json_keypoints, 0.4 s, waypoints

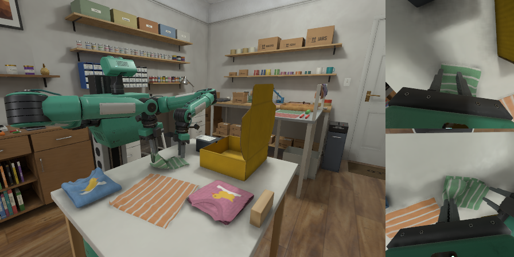R 465 -78 96, 1 15 -99, -11 98 14, 2. L 489 76 31, -1 -5 -100, 87 -49 2, 32. Base. Camera 1094 -590 401, -60 76 -25, 78 62 0
{"right": {"points": [464.5, -95.5, 214.8, 466.4, -88.9, 94.4, 464.0, -66.9, 97.7]}, "left": {"points": [490.4, 82.4, 150.4, 511.8, 63.4, 30.9, 466.6, 89.1, 30.1]}, "base": [0.0, 0.0, 0.000]}

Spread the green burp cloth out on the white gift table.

{"right": {"points": [464.4, -95.6, 214.8, 466.5, -90.5, 94.3, 463.7, -65.5, 97.9]}, "left": {"points": [491.0, 82.6, 130.5, 512.4, 64.0, 11.0, 467.6, 90.4, 10.2]}, "base": [-0.1, 0.2, 0.000]}
